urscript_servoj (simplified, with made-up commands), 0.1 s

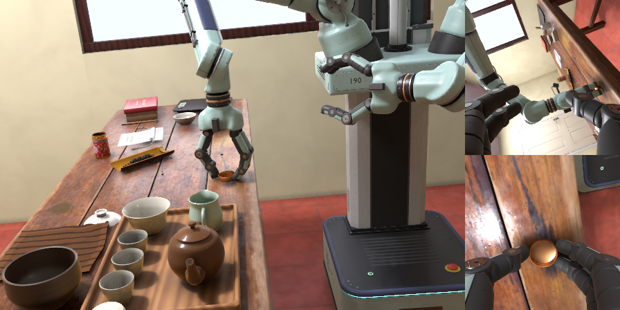R joints -100 -49 -129 108 -93 60 -77, 428 -561 22, 0 0 -100, 25 97 0, 40, tips 0 -32 177, 15 30 178, -15 31 178. L joints 0 88 42 68 -3 77 -154, 465 -293 222, -63 -77 -9, 28 -12 -95, 72, tips 0 48 177, 15 -46 178, -15 -46 178. Torso joints 533. Camera 1663 -469 507, -94 -5 -34, -2 100 -9
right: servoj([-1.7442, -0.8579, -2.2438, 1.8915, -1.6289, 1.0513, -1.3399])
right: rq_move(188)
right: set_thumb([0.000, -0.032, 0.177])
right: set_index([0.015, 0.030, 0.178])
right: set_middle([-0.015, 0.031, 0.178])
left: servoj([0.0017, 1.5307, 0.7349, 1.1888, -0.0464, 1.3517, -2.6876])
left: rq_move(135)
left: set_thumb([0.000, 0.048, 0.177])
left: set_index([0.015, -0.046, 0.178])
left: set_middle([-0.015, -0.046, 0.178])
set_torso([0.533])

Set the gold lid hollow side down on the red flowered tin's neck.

right: servoj([-1.7447, -0.8592, -2.2458, 1.8902, -1.6302, 1.0516, -1.3395])
right: rq_move(216)
right: set_thumb([0.000, -0.019, 0.173])
right: set_index([0.015, 0.023, 0.176])
right: set_middle([-0.015, 0.023, 0.176])
left: servoj([0.0010, 1.5313, 0.7350, 1.1876, -0.0466, 1.3525, -2.6876])
left: rq_move(134)
left: set_index([0.015, -0.047, 0.178])
left: set_middle([-0.015, -0.047, 0.178])
